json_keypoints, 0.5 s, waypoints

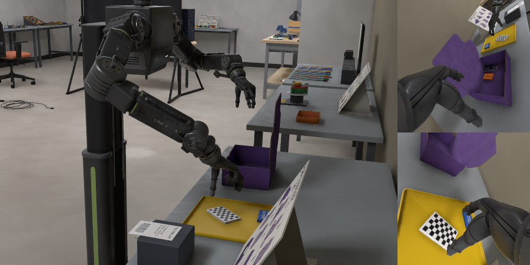R 444 -379 909, 10 -10 -99, 71 70 0, 77, tips 12 -5 105, 20 84 105, 5 84 105, -9 34 55, -18 33 50. L 412 170 1048, 12 -14 -98, -66 73 -18, 81, tips 13 11 103, 20 -89 104, 5 -89 105, -8 -34 55, -18 -33 50. Base. Camera 672 -1698 1458, -22 94 -27, 97 24 2
{"right": {"points": [432.2, -367.2, 1027.5, 409.6, -413.2, 908.6, 478.6, -345.0, 908.7], "thumb": [12.2, -5.3, 104.7], "index": [20.2, 84.3, 105.5], "middle": [5.3, 84.4, 105.4], "ring": [-8.6, 34.0, 55.5], "little": [-17.8, 33.2, 50.2]}, "left": {"points": [398.1, 186.4, 1166.4, 379.0, 206.6, 1039.2, 445.8, 133.6, 1057.4], "thumb": [12.7, 10.8, 103.1], "index": [19.9, -89.0, 104.3], "middle": [5.4, -89.4, 105.4], "ring": [-8.5, -33.7, 55.3], "little": [-17.9, -32.6, 50.1]}, "base": [0.0, 0.0, 0.000]}

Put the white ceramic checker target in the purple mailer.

{"right": {"points": [434.8, -366.0, 953.2, 413.0, -412.1, 834.3, 480.5, -343.0, 834.4], "thumb": [12.2, -4.9, 104.7], "index": [20.1, 84.0, 105.5], "middle": [5.3, 84.6, 105.3], "ring": [-8.6, 34.0, 55.0], "little": [-18.3, 33.2, 49.4]}, "left": {"points": [398.8, 186.9, 1165.6, 379.6, 207.1, 1038.5, 446.4, 134.1, 1056.6], "thumb": [12.7, 10.5, 103.1], "index": [19.9, -88.6, 104.3], "middle": [4.9, -89.4, 105.3], "ring": [-8.5, -33.8, 55.3], "little": [-17.9, -32.5, 50.5]}, "base": [0.0, 0.1, 0.000]}
